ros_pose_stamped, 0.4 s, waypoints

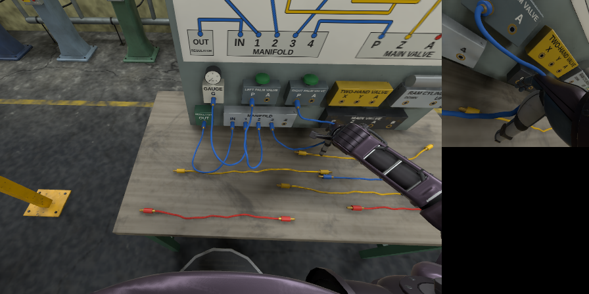R 518 -349 906, 12 -5 -99, 88 -45 13, 81, tips 13 -11 103, 20 89 104, 5 89 105, -8 34 55, -18 32 50. Base. Head 2 56. Camera 121 -2 1446, 56 2 -83, 3 -100 0
pose: {position: {x: 0.5184, y: -0.3489, z: 0.9056}, orientation: {x: 0.850, y: 0.522, z: 0.039, w: 0.052}}
gripper: {position: 0.0806}
thumb: {thumb_x: 0.0127, thumb_y: -0.0108, thumb_z: 0.1029}
index: {index_x: 0.0201, index_y: 0.0887, index_z: 0.1039}
middle: {middle_x: 0.0055, middle_y: 0.0894, middle_z: 0.1052}
ring: {ring_x: -0.0081, ring_y: 0.0338, ring_z: 0.0554}
little: {little_x: -0.0183, little_y: 0.0325, little_z: 0.0502}
base: {forward: 0.0000, left: 0.0000, turn_left: 0.000}
head: {pan: 0.027, tilt: 0.978}

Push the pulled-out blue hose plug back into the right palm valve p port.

pose: {position: {x: 0.5364, y: -0.3637, z: 0.9246}, orientation: {x: 0.837, y: 0.504, z: 0.069, w: 0.202}}
thumb: {thumb_x: 0.0127, thumb_y: -0.0098, thumb_z: 0.1029}
middle: {middle_x: 0.0055, middle_y: 0.0896, middle_z: 0.1052}
ring: {ring_x: -0.0082, ring_y: 0.0338, ring_z: 0.0547}
little: {little_x: -0.0180, little_y: 0.0334, little_z: 0.0492}
